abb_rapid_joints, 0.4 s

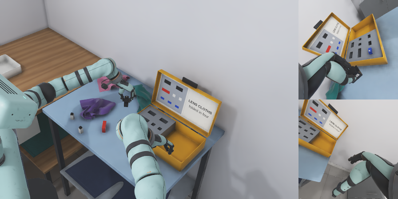R joints 108 52 -78 109 -139 98 -127, 516 -58 1083, 0 0 -100, 100 0 0, 81, tips 13 -10 103, 18 89 104, 3 90 105. L joints 46 55 -12 69 95 -85 0, 609 408 923, -1 0 -100, -89 46 1, 15, tips 13 -23 104, 18 -50 106, 3 -51 105. Torso joints 237. Base. Camera 159 -637 1910, 36 66 -65, 90 -44 6
T_ROB_R: MoveAbsJ [107.9,51.7,-77.8,108.7,-139.0,98.1,-126.8], vmax, fine, tool0;
T_ROB_R: g_MoveTo 80.6;
T_ROB_R: Set_thumb [12.6,-10.3,103.3];
T_ROB_R: Set_index [17.8,89.0,104.3];
T_ROB_R: Set_middle [3.4,89.6,105.3];
T_ROB_L: MoveAbsJ [46.1,54.9,-11.6,69.5,95.3,-85.1,0.1], vmax, fine, tool0;
T_ROB_L: g_MoveTo 14.7;
T_ROB_L: Set_thumb [12.6,-23.1,104.4];
T_ROB_L: Set_index [17.5,-49.9,105.8];
T_ROB_L: Set_middle [3.3,-51.0,104.9];
Set_torso [236.6];
Set_base [0.0,0.0,0.0];

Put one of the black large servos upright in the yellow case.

T_ROB_L: MoveAbsJ [50.0,52.3,-16.1,69.6,83.1,-81.1,16.9], vmax, fine, tool0;
T_ROB_L: g_MoveTo 0.2;
T_ROB_L: Set_thumb [14.8,-43.4,97.8];
T_ROB_L: Set_index [16.7,-34.9,99.8];
T_ROB_L: Set_middle [3.6,-45.1,102.3];
